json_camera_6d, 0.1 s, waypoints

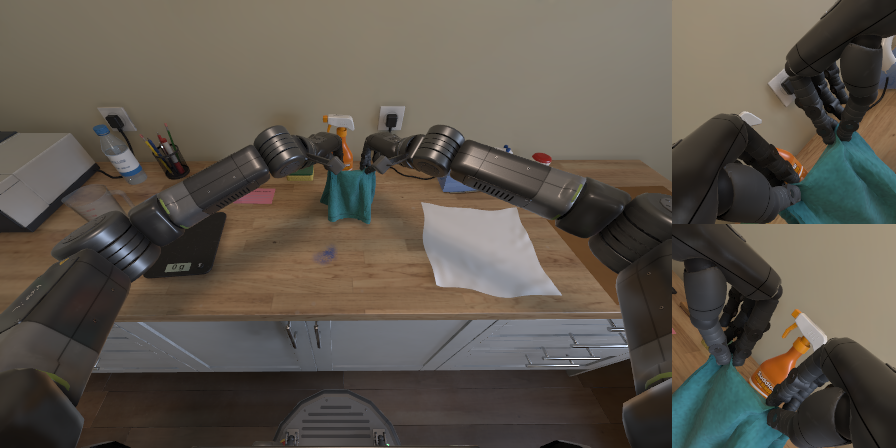R 80 -145 646, -23 36 90, -42 -87 24, 0, tips 16 41 125, 23 53 127, 4 55 125, -12 47 122, -27 49 109. L 2 -145 645, 24 36 90, -42 88 -24, 0, tips 15 -41 125, 20 -54 127, 4 -51 125, -13 -47 121, -28 -49 109. Base. Head 0 48. Camera 1480, 0 -67 -74
{"right": {"position": [0.080, -0.145, 0.646], "rotation": [-0.877, 0.322, -0.357, -0.420, -0.874, 0.243], "gripper": 0.000, "thumb": [0.016, 0.041, 0.125], "index": [0.023, 0.053, 0.127], "middle": [0.004, 0.055, 0.125], "ring": [-0.012, 0.047, 0.122], "little": [-0.027, 0.049, 0.109]}, "left": {"position": [0.002, -0.145, 0.645], "rotation": [0.875, 0.323, -0.360, -0.420, 0.876, -0.237], "gripper": 0.000, "thumb": [0.015, -0.041, 0.125], "index": [0.020, -0.054, 0.127], "middle": [0.004, -0.051, 0.125], "ring": [-0.013, -0.047, 0.121], "little": [-0.028, -0.049, 0.109]}, "base": [0.000, 0.000, 0.000], "head": [-0.001, 0.836]}

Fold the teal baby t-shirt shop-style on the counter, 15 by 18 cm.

{"right": {"position": [0.081, -0.139, 0.643], "rotation": [-0.873, 0.361, -0.329, -0.427, -0.891, 0.157], "gripper": 0.000, "thumb": [0.018, 0.064, 0.115], "index": [0.020, 0.038, 0.120], "middle": [0.004, 0.050, 0.123], "ring": [-0.012, 0.048, 0.121], "little": [-0.028, 0.050, 0.109]}, "left": {"position": [0.002, -0.140, 0.643], "rotation": [0.875, 0.356, -0.327, -0.420, 0.894, -0.152], "gripper": 0.000, "thumb": [0.018, -0.064, 0.115], "index": [0.020, -0.038, 0.120], "middle": [0.004, -0.046, 0.123], "ring": [-0.013, -0.047, 0.121], "little": [-0.028, -0.049, 0.109]}, "base": [-0.001, 0.000, 0.000], "head": [-0.004, 0.834]}
